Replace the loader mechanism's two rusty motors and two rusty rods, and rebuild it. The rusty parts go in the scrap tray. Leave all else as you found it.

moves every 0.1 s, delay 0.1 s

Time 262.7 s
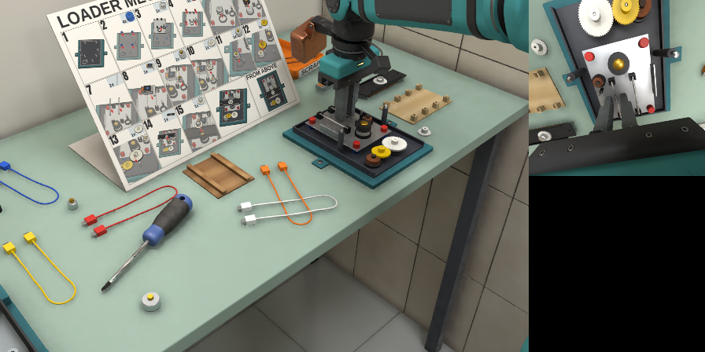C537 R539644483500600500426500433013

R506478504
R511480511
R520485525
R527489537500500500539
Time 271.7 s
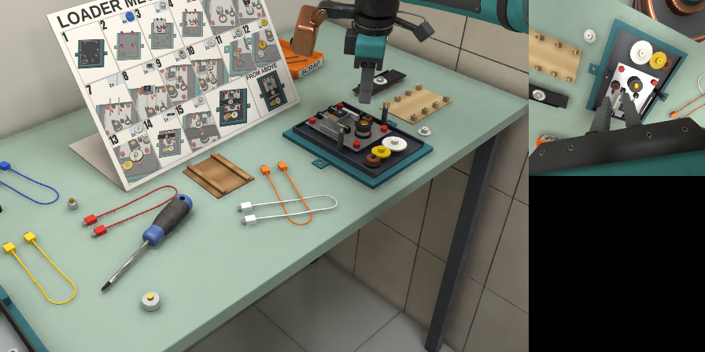C537 R547632479500600500481500402021

R507512498500489500500
R504513498500494500500
R502510499500497500500
R501506499
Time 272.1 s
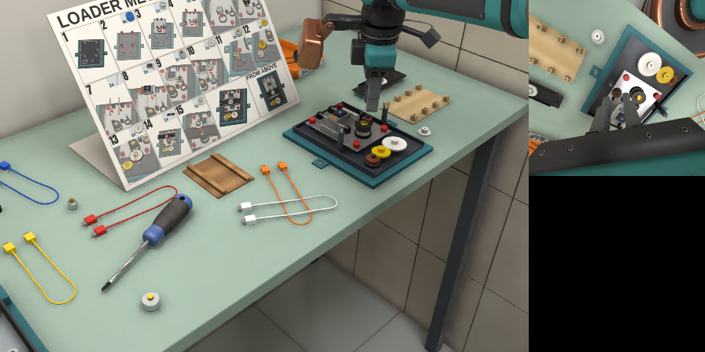C537 R550637479500600500494500400021

hold
hold
hold
R500503500
R501508500
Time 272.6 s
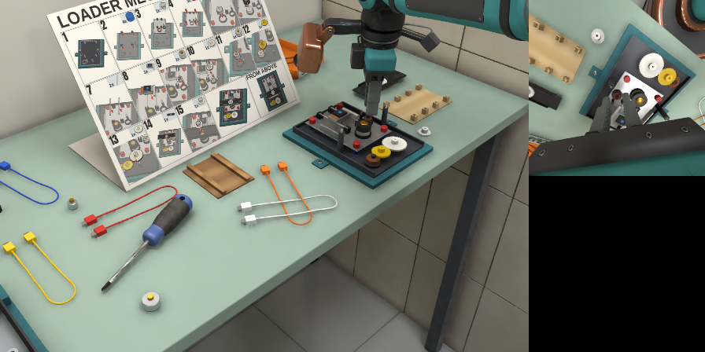C537 R550638479500600500495500400021

R501513500
R501514499
R500510499
hold
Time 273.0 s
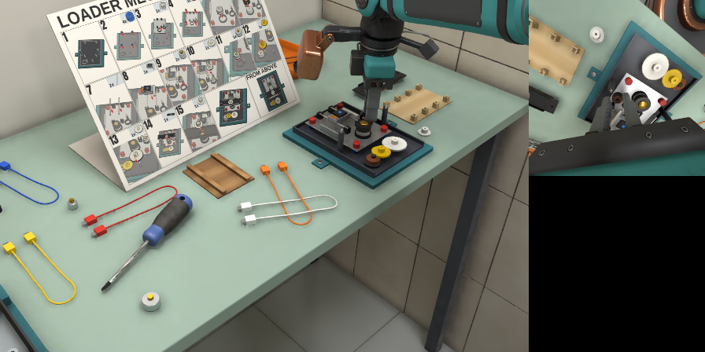C537 R550642479500600500495500400021

hold
R501499499500500500479
hold
hold
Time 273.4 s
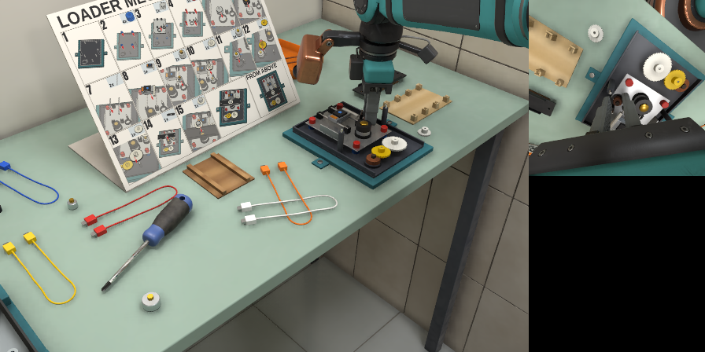C537 R550643479500600500495500400014

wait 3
R500494499
R500488499
R501477499
R501468499500501500500
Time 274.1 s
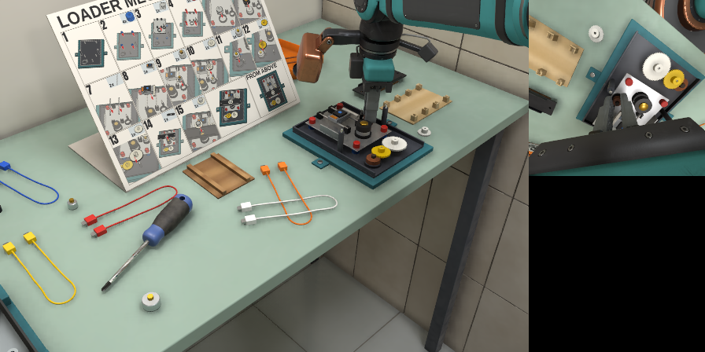C537 R550642479500600500495500400014

R502465503500504500500
R502468509500508500500
R505476526500514500500
R507482543500518500500
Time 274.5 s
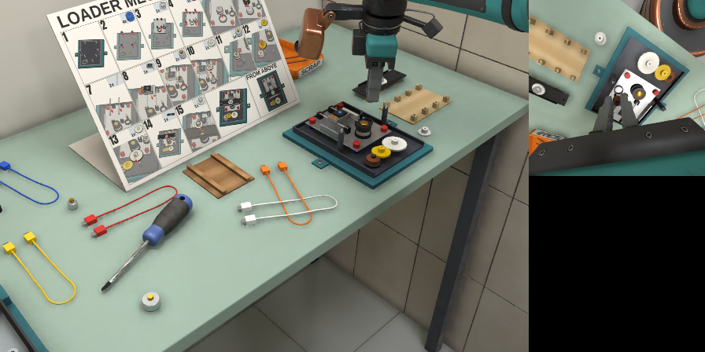C537 R550630481500600500489500401014

R507488558500520500500
R504492563500520500500
R499496565500520499500
R494498564501520499500
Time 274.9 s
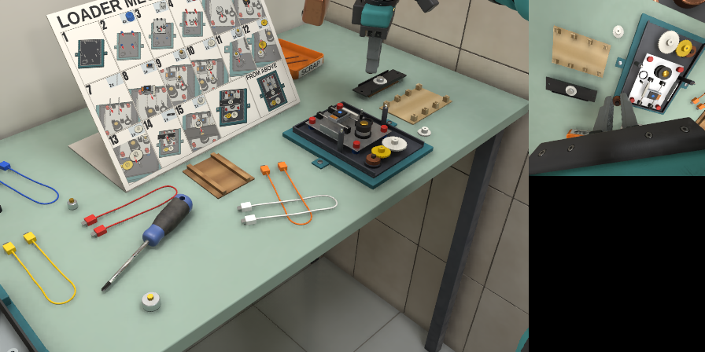C537 R552626499499600499467499405014

R487501563501520499500
R481504561501519500500
R475507559501516500500
R470511557501513500500
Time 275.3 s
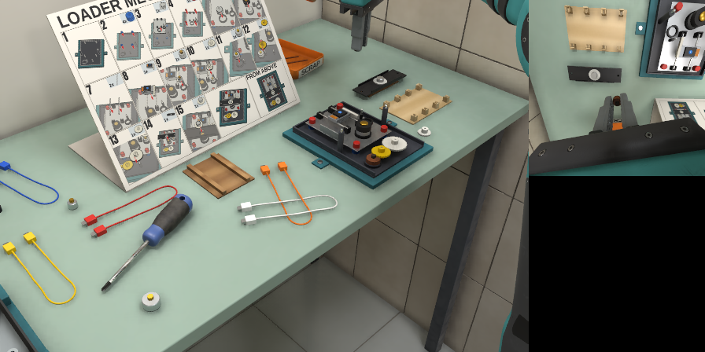C537 R547626522500600499445500417014

R465515552501508500500
R463520547
R464528539
R468535531
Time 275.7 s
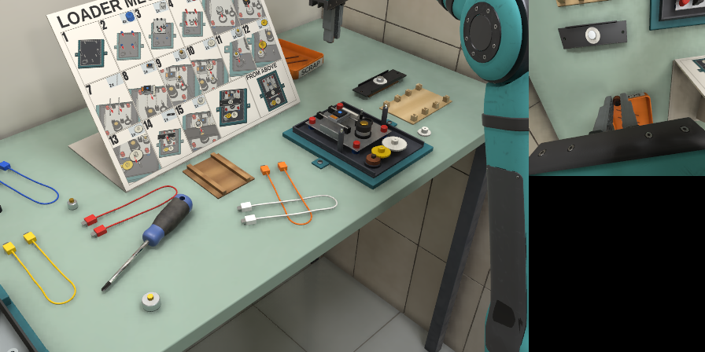C537 R535632542501600500435500424014

R479538519
R490536508
R498525501
R500514499
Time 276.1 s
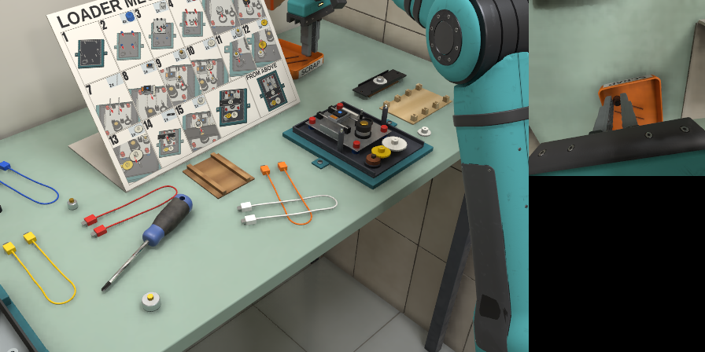C537 R526645551501600500435500424014

R501504499
hold
hold
R501499499500500500514
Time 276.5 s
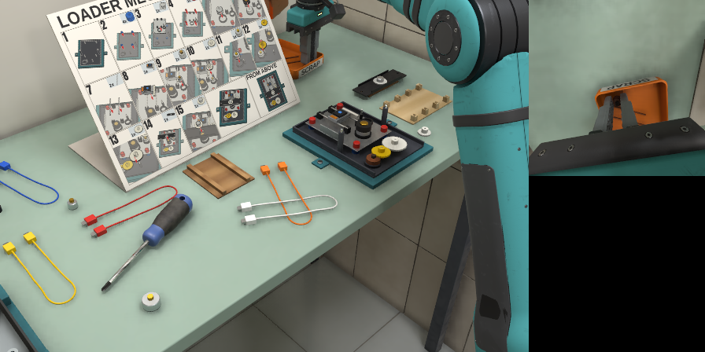C537 R526649551500600500435500424014

R501499499500500500507
hold
hold
hold
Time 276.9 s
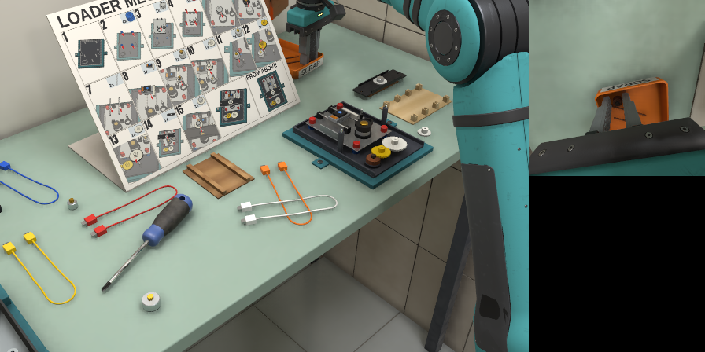C537 R526649551500600500435500424021

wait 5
R501487499
R503476498
R511462492
R522457484
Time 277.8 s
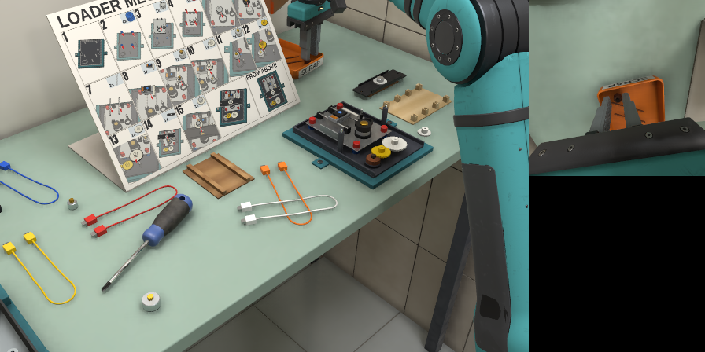C537 R527643550500600500435500424021

R532458472
R537463462500499500500
R534469453500495500500
R528474446500490500500
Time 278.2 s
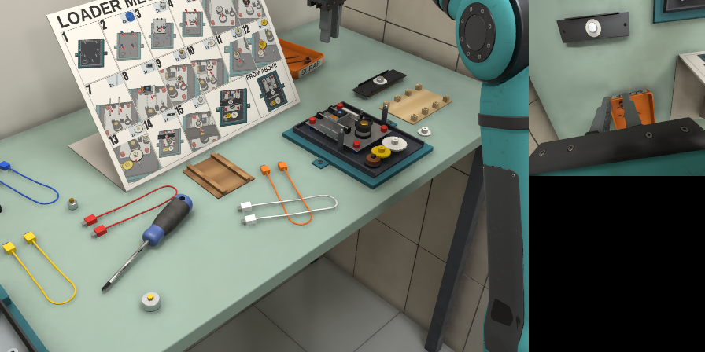C537 R539629538500600500437500423021

R516479441500486500500
R505482438499484500500
R491485437499483500500
R482487438499483500500
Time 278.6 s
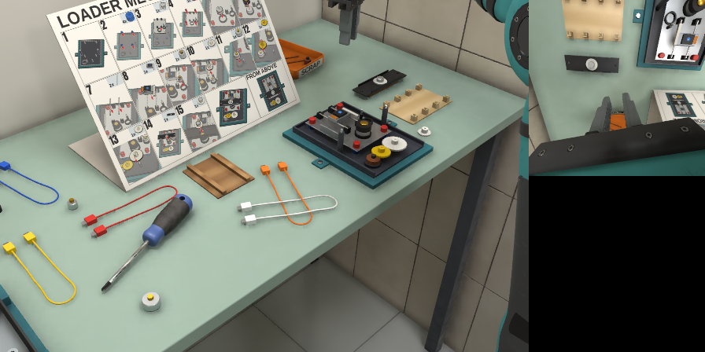C537 R543623520500600500450500413021

R472490440500484500500
R467492443500484500500
R462494446500484500500
R459494448499484500500
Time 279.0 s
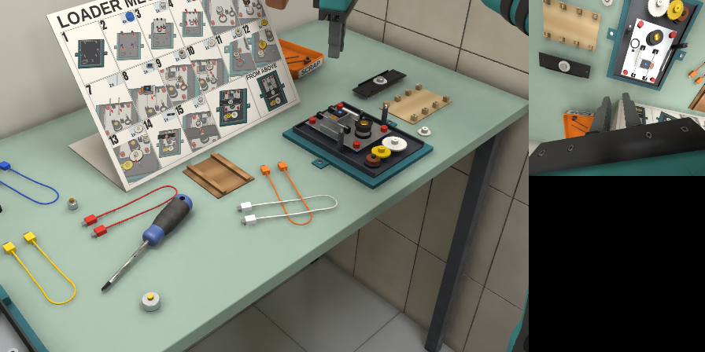C537 R533620498500600501469501405021

R456495450499484501500
R454496452499484501500
R452497454500484501500
R450498455500483500500
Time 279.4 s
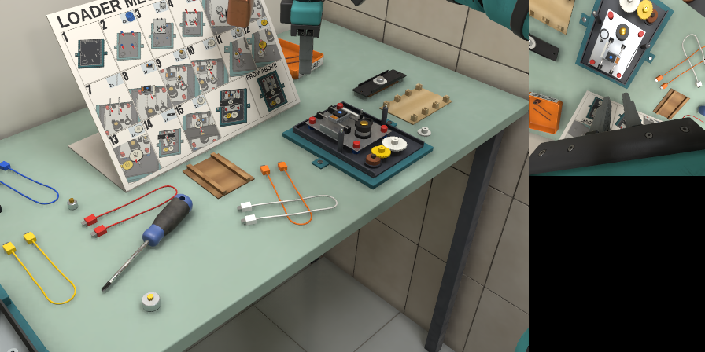C537 R515619478500600500492500400021

R448499457499483500500
R447498458499484501500
R446499460499484501500
R446500461500484501500
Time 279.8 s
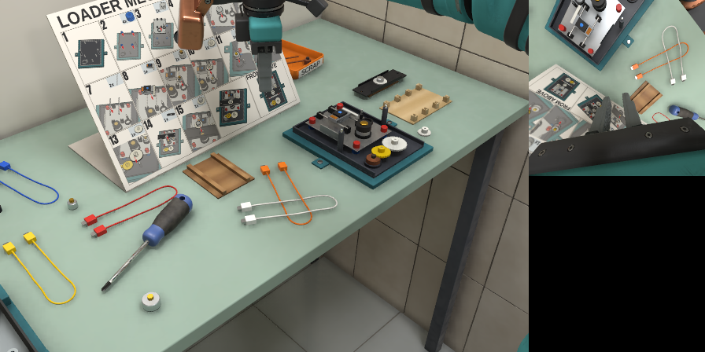C537 R496619463500600500512500401021

R445501462500484501500
R444501463500484501500
R443502464499484501500
R442503465499483500500
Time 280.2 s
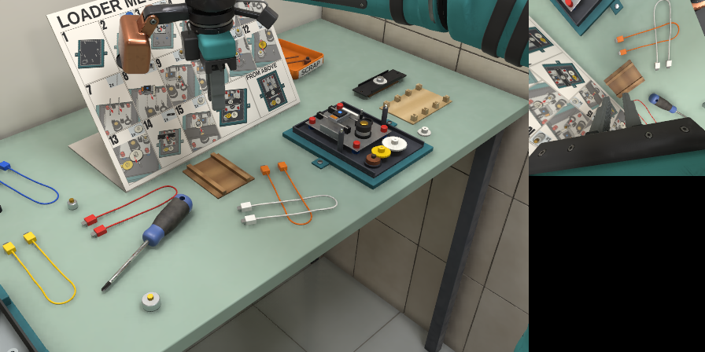C537 R479619451500600501530501405021

R442504466499484501500
R441505467500484501500
R441507469500484501500
R440509471500484500500
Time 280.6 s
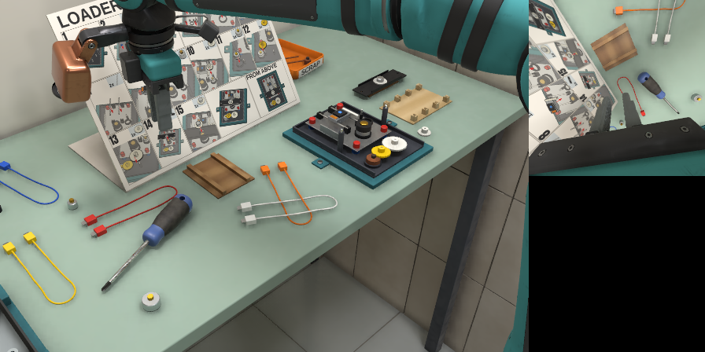C537 R459621439500600501549500413021

R440512473499489500500
R440517476499494501500
R444525481
R451534486
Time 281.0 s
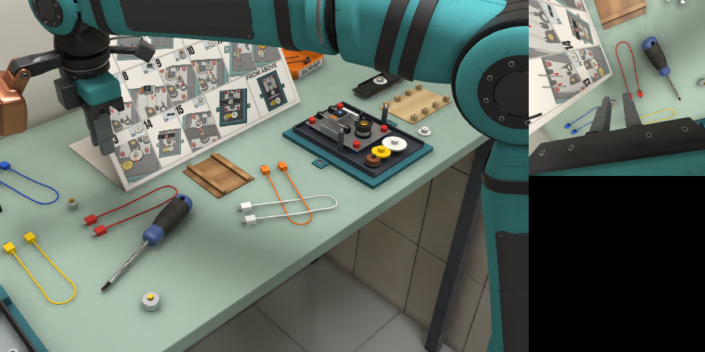C537 R435628429500600500560500420021

R466540492
R480540497
R493530499
R498518499
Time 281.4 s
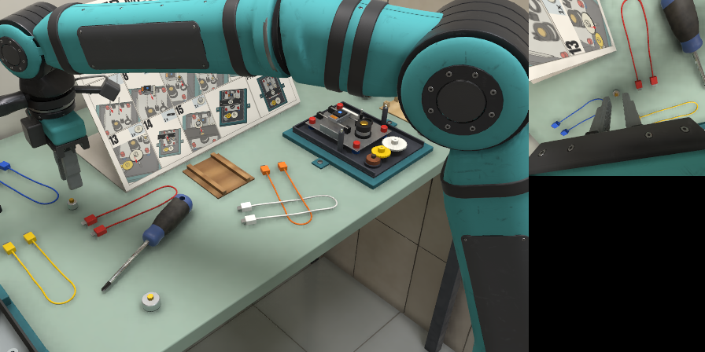C537 R426641427500600500560500420021

R500507499
hold
hold
hold
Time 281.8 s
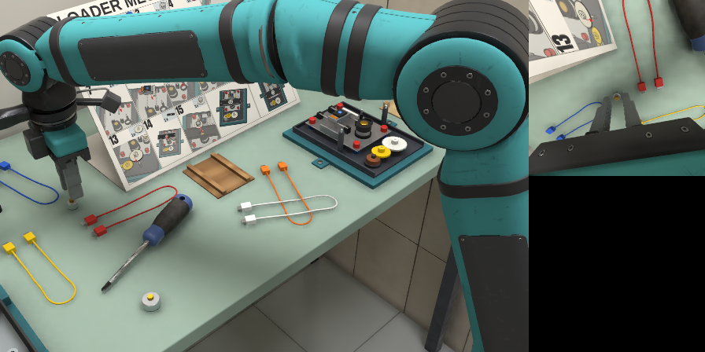C537 R425644427500600500560500420021

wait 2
R500504499
R499509498
R499513498501500499500
R500513499
R500509499
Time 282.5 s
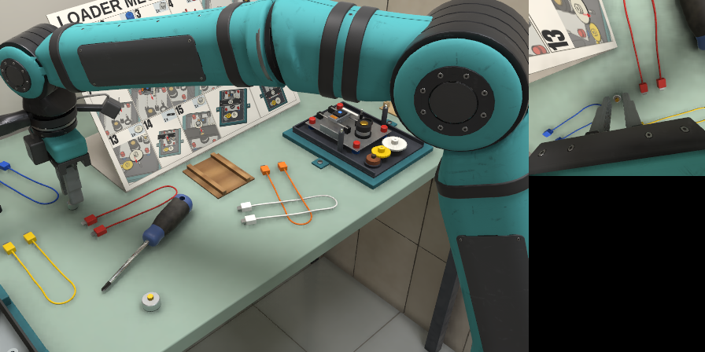C537 R425647427500600500560500420021

hold
R501500499
R501499499
R501499499500500500479
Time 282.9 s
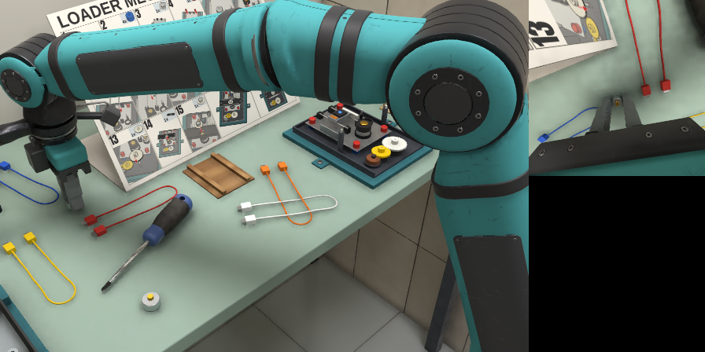C537 R425650427501600500560500420021

hold
hold
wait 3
R501494499
R501488499
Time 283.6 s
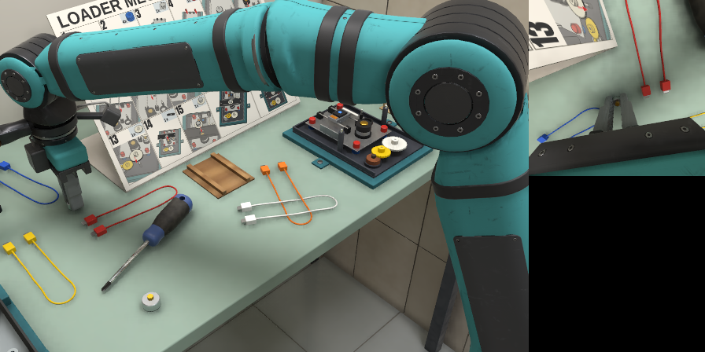C537 R425650427501600500560500420013

R504476498
R509466496
R523458493500501500500
R537457491500503500500
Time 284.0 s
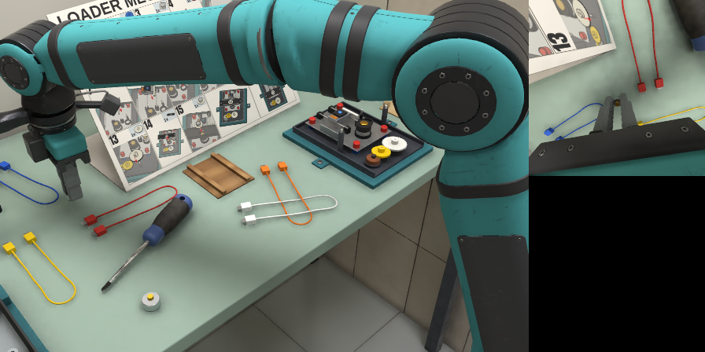C537 R427642426500600500560500420013

R551462492500506500500
R559470495500508500500
R563478501500509500500
R564484507500509500500
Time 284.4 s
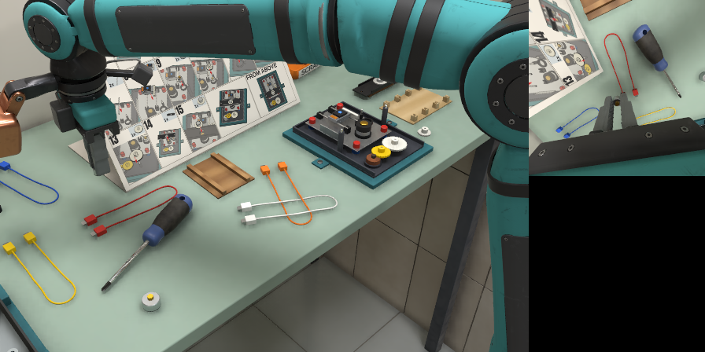C537 R442630424500600500555500416013

R564488512500510500500
R564491516500510499500
R564492519500509499500
R563494522500509499500
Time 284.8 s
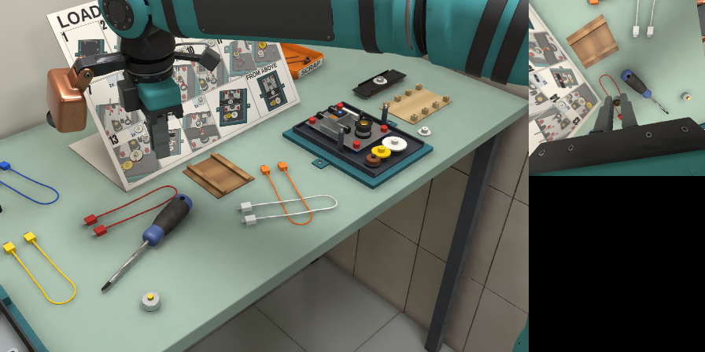C537 R465625429500600500544500410013

R562496525501509499500
R561497527501510499500
R561499529501510499500
R560499530500509500500
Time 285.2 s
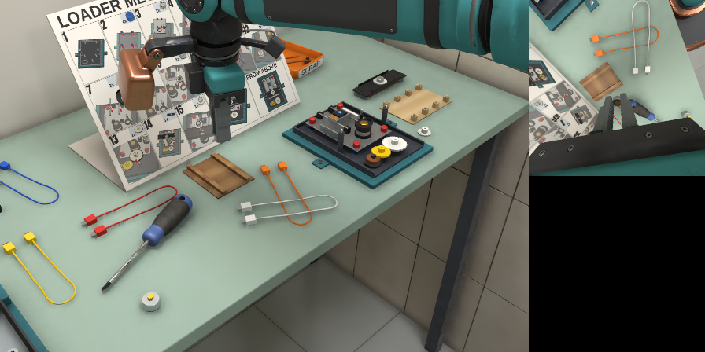C537 R487624438500600500534500406013

R559500532500509500500
R558501534501509499500
R557502535501509499500
R557503536501509499500
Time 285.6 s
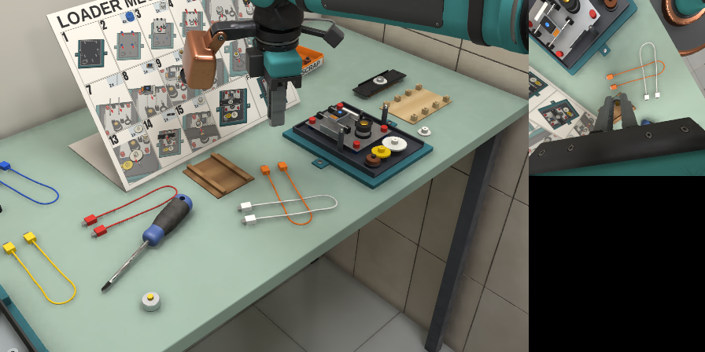C537 R511625451500600499521499402013

R557504536501510499500
R556505537501510499500
R555507538501509499500
R554509538500509499500
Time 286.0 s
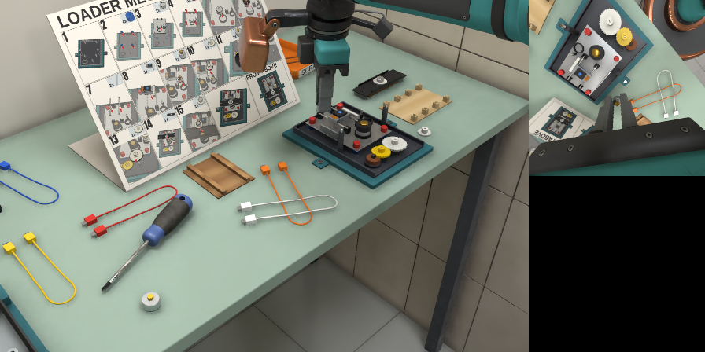C537 R528626463500600500510500401013

R550512536500509499500
R543516532501509499500
R529521521501507499500
R515523510501505499500
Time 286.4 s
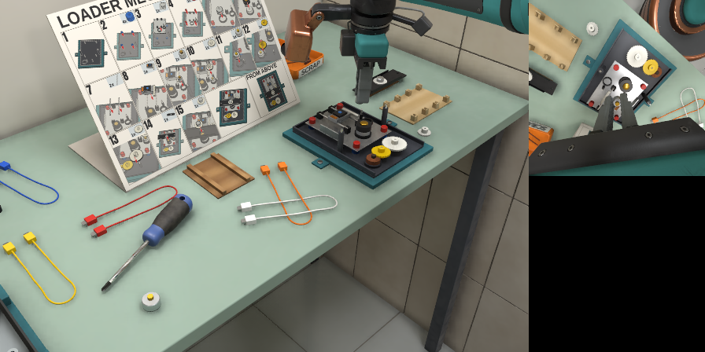C537 R548632477500600499498499400013

R504518503
R501511500
R500505500
hold
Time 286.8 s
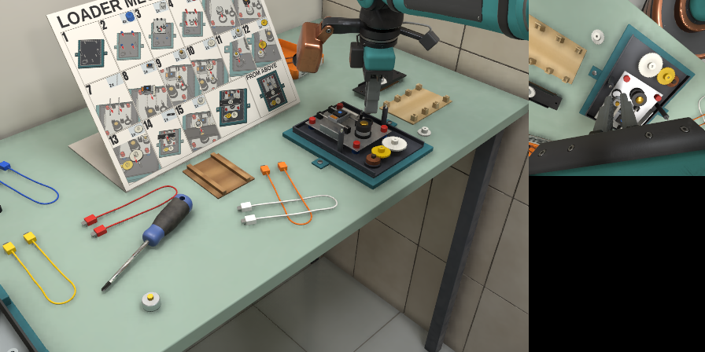C537 R550638479501600500494500400013

hold
hold
R501504499500500501500
R501509499
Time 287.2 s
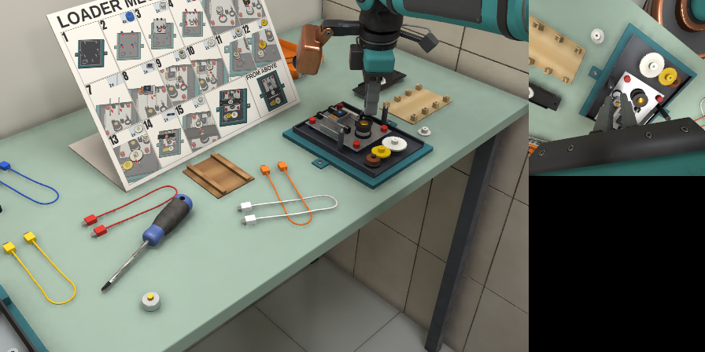C537 R550639479500600500495500400013

R501511499
R501509499
R501506499
R501504499
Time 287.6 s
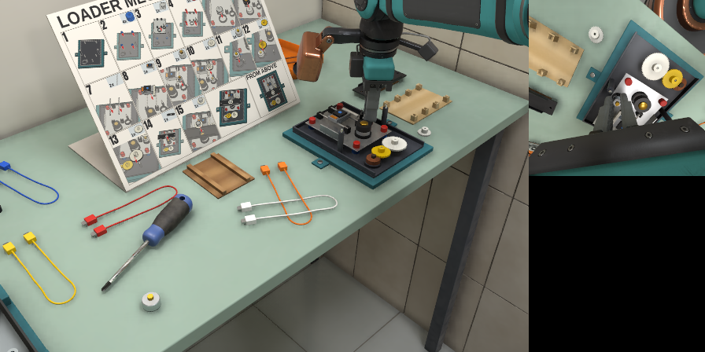C537 R550642479500600500494500400013

R500502499
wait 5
R500500499
hold
hold
R500500499500500500514
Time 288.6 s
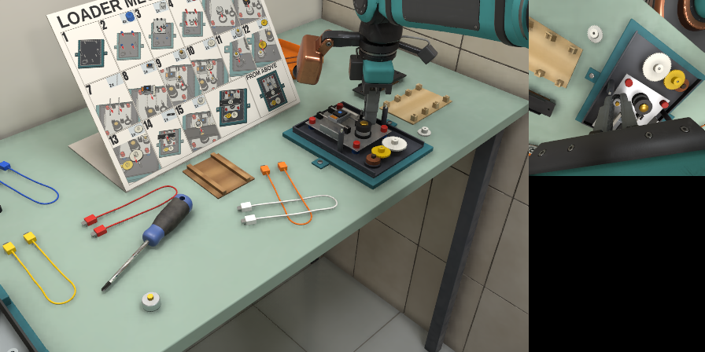C537 R550643479500600500494500400013

R500500499500500500508
hold
hold
hold
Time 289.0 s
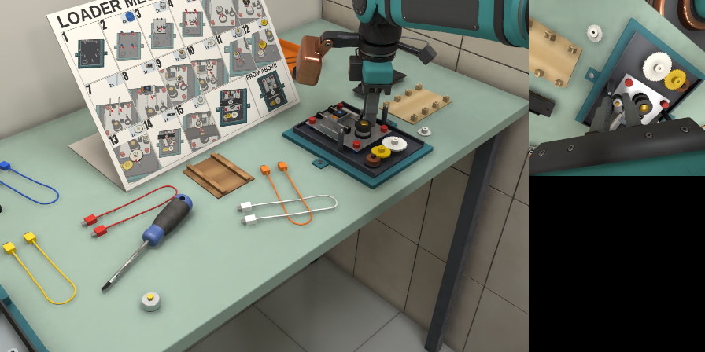C537 R550644479500600500495500400021

hold
R501491499
R501482499
R501474499500499501500
R503472499500497501500
R513477500500494500500
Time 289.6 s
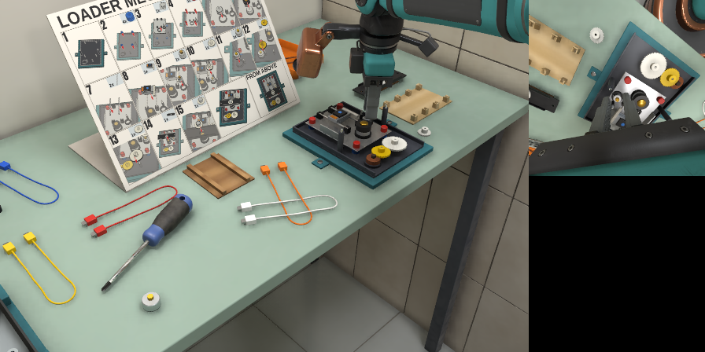C537 R550639479500600500495500400021

R525483500500490500497
R540493500500488500500
R550500500500487500500
R553511501500487499500
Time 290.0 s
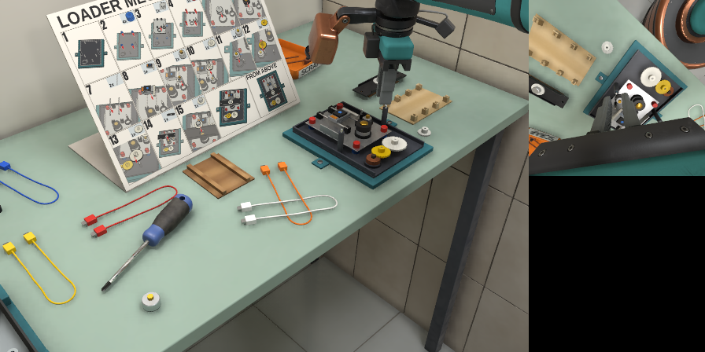C537 R557633479499600500506500400018

R549521501500487499500
R536528501500487499500
R522529499500487499500
R510523499
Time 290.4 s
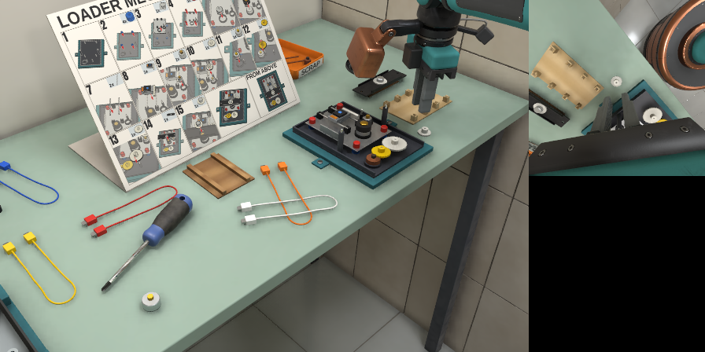C537 R575640480499600500524500403018

R503515499501496500500
R501507499
R500502499
hold
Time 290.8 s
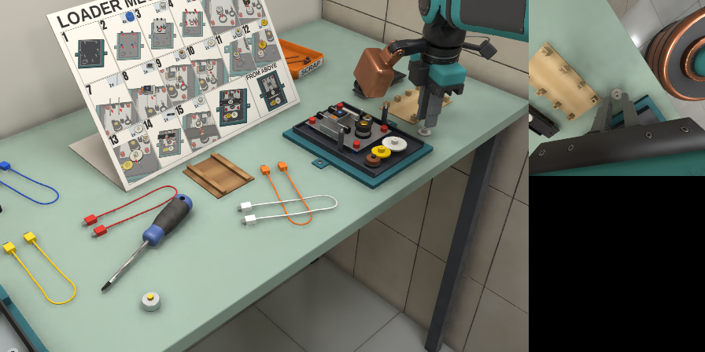C537 R577646480499600500529500404018

hold
hold
R500503499499500499500
R501508499
R500511499
